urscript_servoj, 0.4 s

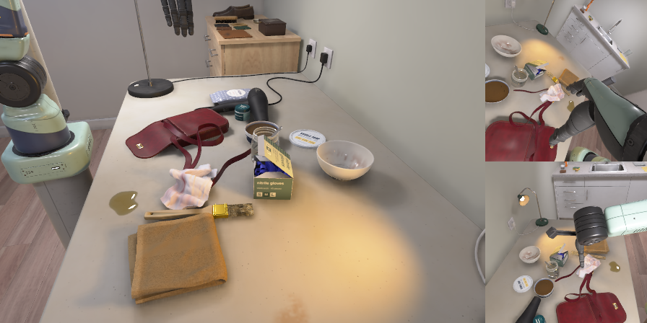R joints -92 8 3 89 -37 87 98, 99 444 361, 0 0 -100, 100 0 0, 96, tips 15 -12 123, 21 106 124, 4 106 125, -13 107 122, -28 104 102. Camera 947 318 497, -79 27 -56, 32 95 0
servoj([-1.6123, 0.1428, 0.0445, 1.5571, -0.6503, 1.5196, 1.7172])
rq_move(0)
set_thumb([0.015, -0.012, 0.123])
set_index([0.021, 0.106, 0.124])
set_middle([0.004, 0.106, 0.125])
set_ring([-0.013, 0.107, 0.122])
set_little([-0.028, 0.104, 0.102])

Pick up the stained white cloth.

servoj([-1.5912, 0.1395, 0.0323, 1.5980, -0.6522, 1.4752, 1.7201])
rq_move(47)
set_thumb([0.015, 0.000, 0.124])
set_index([0.021, 0.091, 0.125])
set_middle([0.004, 0.094, 0.125])
set_ring([-0.013, 0.095, 0.122])
set_little([-0.028, 0.095, 0.107])
